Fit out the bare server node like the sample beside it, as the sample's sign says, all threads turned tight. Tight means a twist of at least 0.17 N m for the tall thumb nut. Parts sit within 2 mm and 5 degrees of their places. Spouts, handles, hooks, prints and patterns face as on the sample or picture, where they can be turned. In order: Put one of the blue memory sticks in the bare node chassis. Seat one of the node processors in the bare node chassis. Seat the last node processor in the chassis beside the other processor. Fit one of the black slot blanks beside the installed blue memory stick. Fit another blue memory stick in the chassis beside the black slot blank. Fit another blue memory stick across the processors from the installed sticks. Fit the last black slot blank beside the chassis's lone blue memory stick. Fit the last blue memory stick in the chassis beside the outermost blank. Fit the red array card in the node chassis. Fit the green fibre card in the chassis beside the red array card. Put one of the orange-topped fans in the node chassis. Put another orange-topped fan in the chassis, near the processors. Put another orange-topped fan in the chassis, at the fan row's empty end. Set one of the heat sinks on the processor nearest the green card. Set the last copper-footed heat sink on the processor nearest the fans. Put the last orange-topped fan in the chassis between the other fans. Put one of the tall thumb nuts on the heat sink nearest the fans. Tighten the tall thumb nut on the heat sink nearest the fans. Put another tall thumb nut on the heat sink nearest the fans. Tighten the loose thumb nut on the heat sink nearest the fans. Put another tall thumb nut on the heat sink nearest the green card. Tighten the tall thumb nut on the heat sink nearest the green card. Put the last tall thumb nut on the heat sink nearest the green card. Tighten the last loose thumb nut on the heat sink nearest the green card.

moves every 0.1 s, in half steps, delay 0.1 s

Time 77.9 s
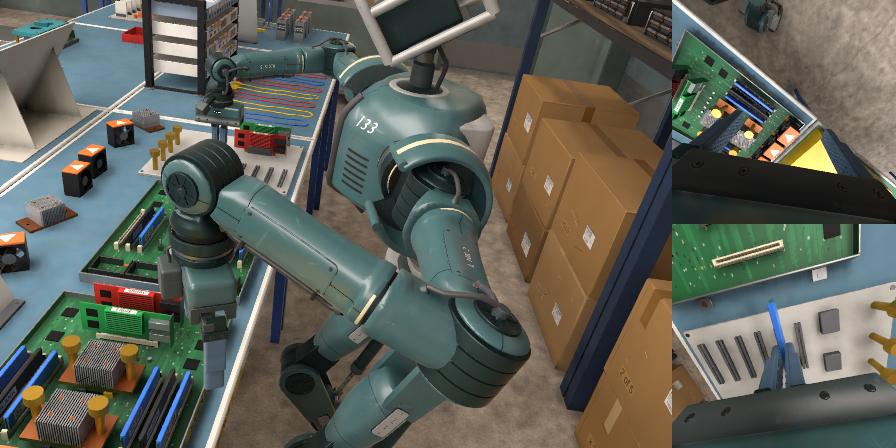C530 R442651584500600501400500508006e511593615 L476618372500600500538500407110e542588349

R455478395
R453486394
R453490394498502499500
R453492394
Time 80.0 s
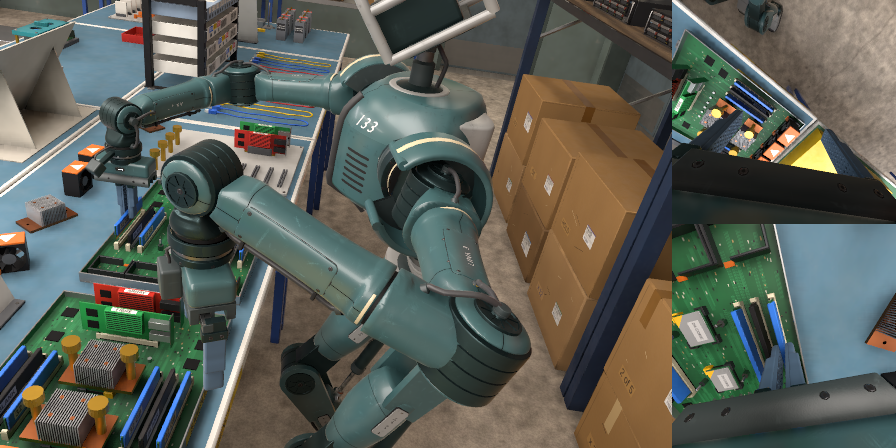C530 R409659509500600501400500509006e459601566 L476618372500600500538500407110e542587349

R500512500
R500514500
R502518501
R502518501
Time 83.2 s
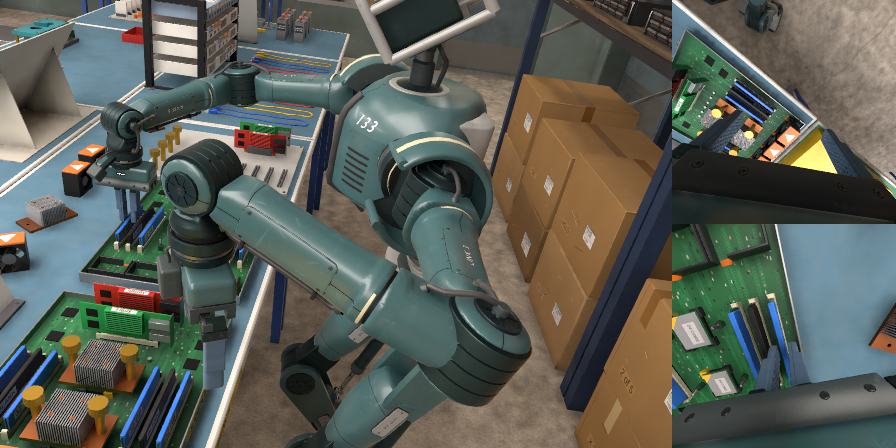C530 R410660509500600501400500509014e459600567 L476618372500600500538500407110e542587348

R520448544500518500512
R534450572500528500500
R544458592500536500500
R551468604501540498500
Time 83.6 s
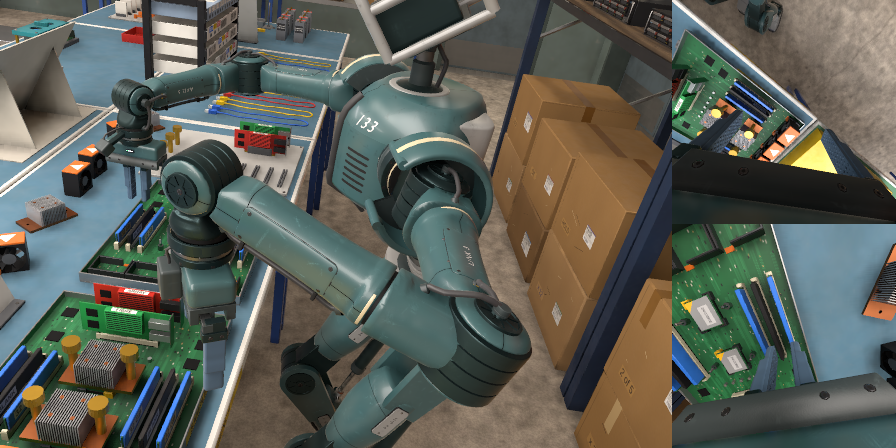C530 R414650519499600500402499522024e463596577 L476618372500600500538500407110e542587348

R551474607501542498500
R551478609501542498500
R553482611498542499500
R553486611498542499500
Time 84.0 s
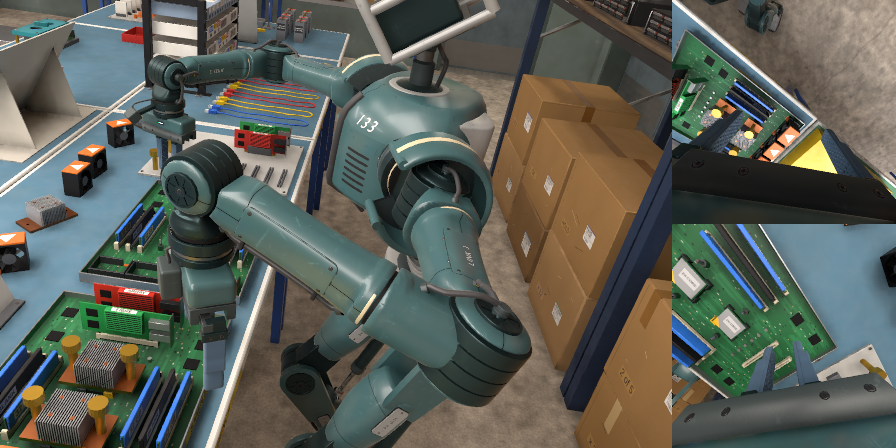C530 R425644542499600501414499551026e478594596 L476618372500600500538500407110e542587348

R553490611501542498500
R551492609501542498500
R552494612501544498500
R552496612501544498500
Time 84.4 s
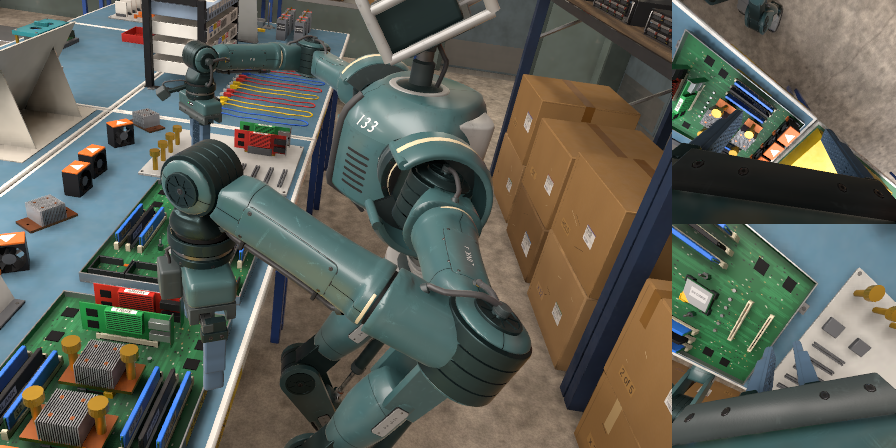C530 R437641567499600500435500576026e499592610 L476618372500600500538500407110e542587348

R553498611500542500500
R551498609500542500500
R550502611500542500500
R552506612501542498500e576496508
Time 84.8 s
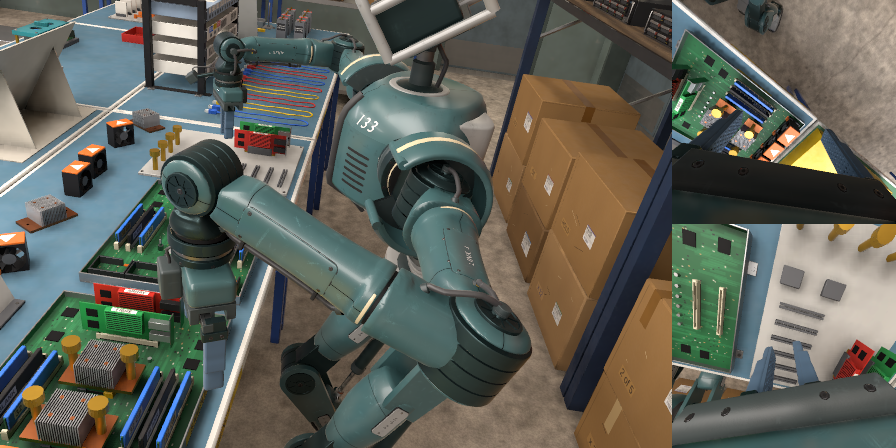C530 R448641592500600500463500593026e520590617 L476618372500600500538500407110e542587348

R551510609503542500500e566500504
R548512604502540501500e560500499
R542518592500536500500e546498499
R534524572500528500500
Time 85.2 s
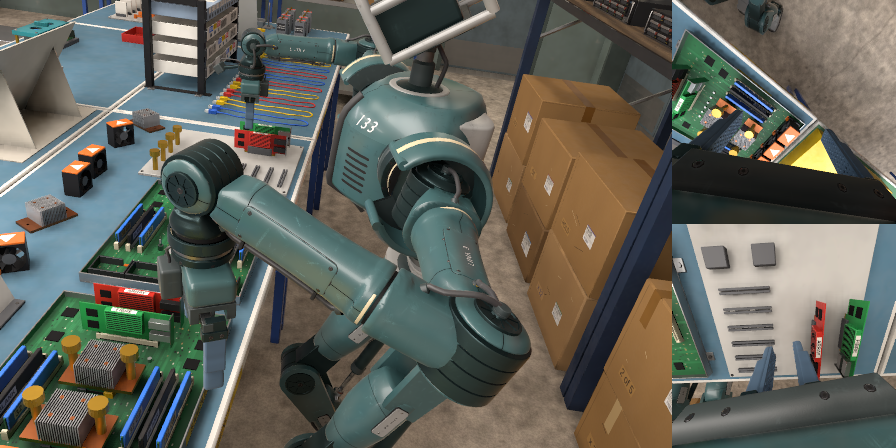C530 R461643618499600500498500600026e537589617 L476618372500600500538500407110e542587349

R522526548502518501500
R512524524503508500500
R504516508501502498500
hold
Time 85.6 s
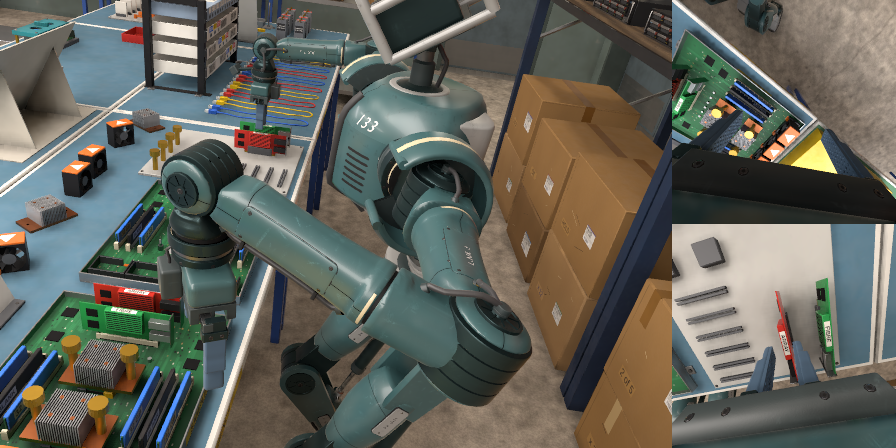C530 R465648627499600500509500600026e540589617 L476618372500600500538500407110e542587348

R498502499
hold
hold
R500506500502500501500
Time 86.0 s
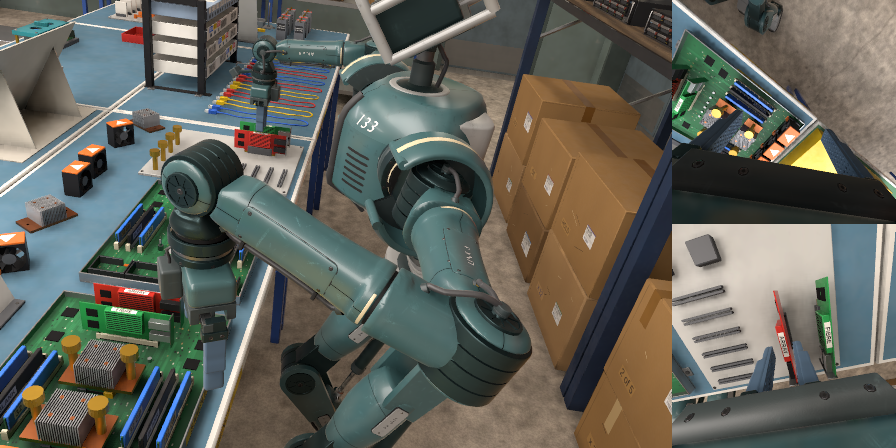C530 R465649627500600500509500600026e540589617 L476618372500600500538500407110e542587348

R499514502504498501500
R499522502
R498526499
R500526500
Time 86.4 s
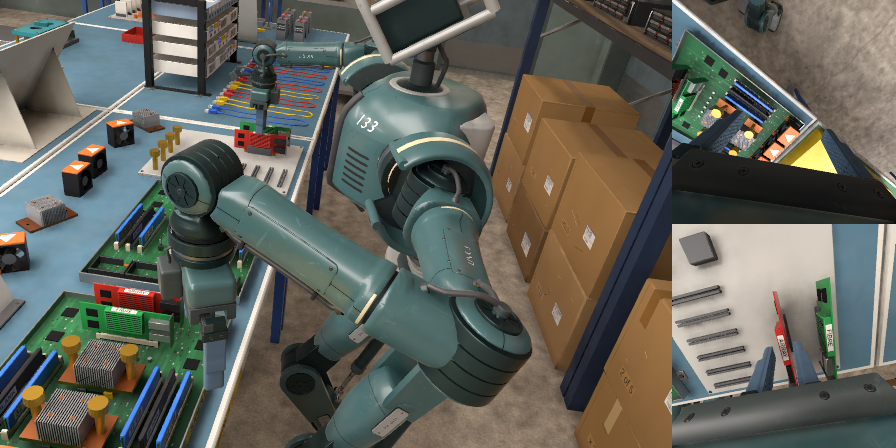C530 R464653627500600502508498600026e539589617 L476618372500600500538500407110e542587348

R500522500
R500516500
R500510500500500500474
R500506500
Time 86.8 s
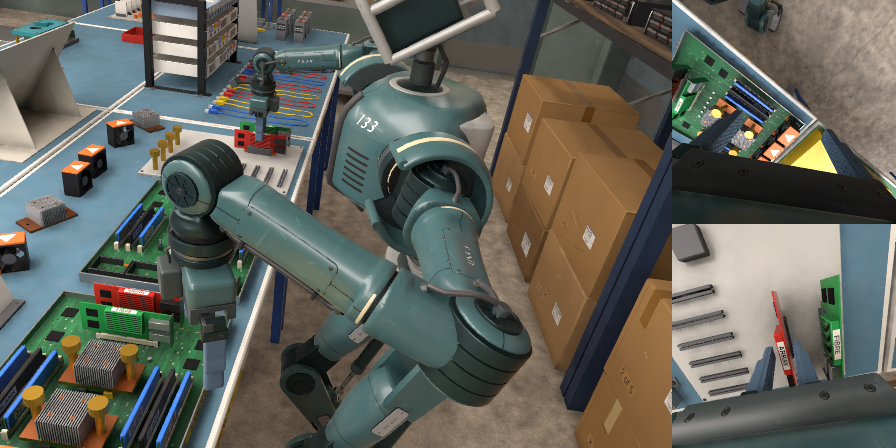C530 R464657627500600502508498600026e539589617 L476618372500600500538500407110e542587348

hold
hold
hold
hold
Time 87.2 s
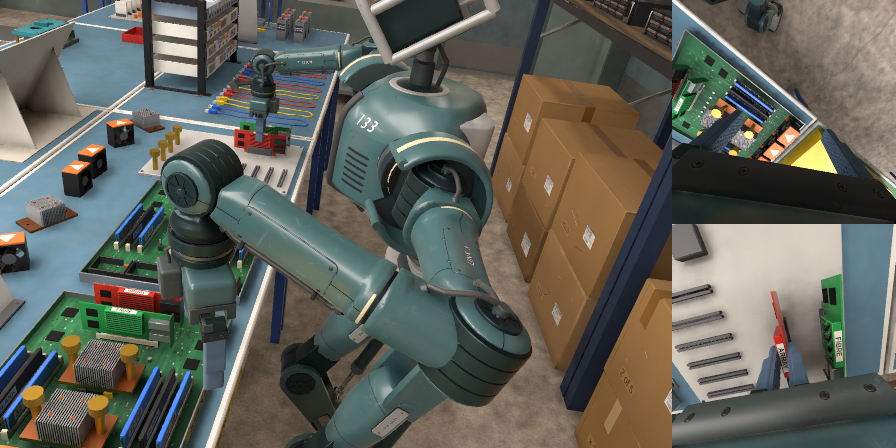C530 R464657627500600502508498600011e538589617 L476618372500600500538500407110e542587348

R500498500
R500490500
R500478497
R498460493
R496446482
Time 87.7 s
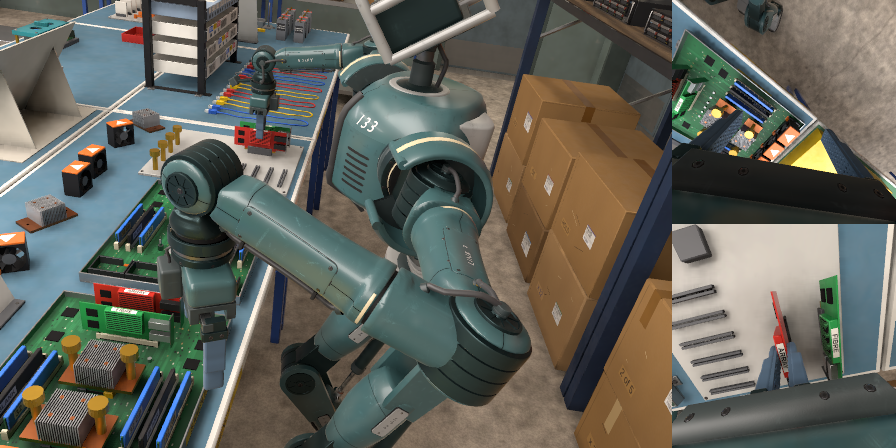C530 R464653627500600503508497600011e539588617 L476618372500600500538500407110e542587349

R487440451e497504500
R479444423e486508502
R474456404498500499500e470508503
R472468396
